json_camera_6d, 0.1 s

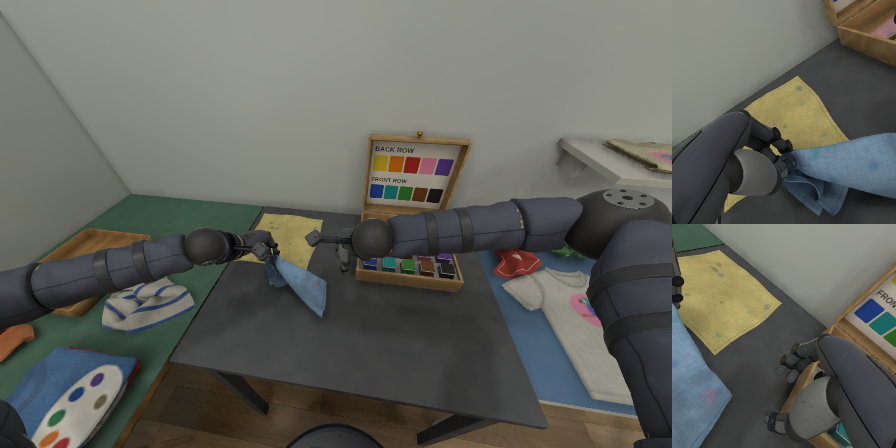R 16 97 597, -14 73 66, -6 -68 73, 39, tips 15 20 124, 24 74 125, 6 74 125, -10 40 66, -21 39 60. L -184 100 640, 18 68 71, -19 73 -65, 0, tips 21 -52 120, 25 -62 128, 5 -40 118, -10 -43 56, -22 -42 51. Base. Head 5 42. Camera 1371, 0 -74 -67
{"right": {"position": [0.016, 0.097, 0.597], "rotation": [-0.988, -0.063, -0.140, -0.061, -0.677, 0.734], "gripper": 0.039, "thumb": [0.015, 0.020, 0.124], "index": [0.024, 0.074, 0.125], "middle": [0.006, 0.074, 0.125], "ring": [-0.010, 0.040, 0.066], "little": [-0.021, 0.039, 0.060]}, "left": {"position": [-0.184, 0.100, 0.640], "rotation": [0.965, 0.022, -0.262, -0.194, 0.732, -0.653], "gripper": 0.000, "thumb": [0.021, -0.052, 0.120], "index": [0.025, -0.062, 0.128], "middle": [0.005, -0.040, 0.118], "ring": [-0.010, -0.043, 0.056], "little": [-0.022, -0.042, 0.051]}, "base": [0.000, 0.000, 0.000], "head": [0.088, 0.731]}

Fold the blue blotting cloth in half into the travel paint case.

{"right": {"position": [0.004, 0.102, 0.598], "rotation": [-0.989, -0.080, -0.120, -0.035, -0.677, 0.735], "gripper": 0.039, "thumb": [0.015, 0.020, 0.124], "index": [0.024, 0.074, 0.125], "middle": [0.006, 0.073, 0.125], "ring": [-0.010, 0.040, 0.066], "little": [-0.021, 0.039, 0.060]}, "left": {"position": [-0.191, 0.103, 0.641], "rotation": [0.965, 0.021, -0.262, -0.194, 0.732, -0.654], "gripper": 0.000, "thumb": [0.020, -0.073, 0.107], "index": [0.019, -0.035, 0.116], "middle": [0.005, -0.039, 0.117], "ring": [-0.010, -0.043, 0.056], "little": [-0.021, -0.041, 0.051]}, "base": [0.000, 0.000, 0.000], "head": [0.090, 0.732]}
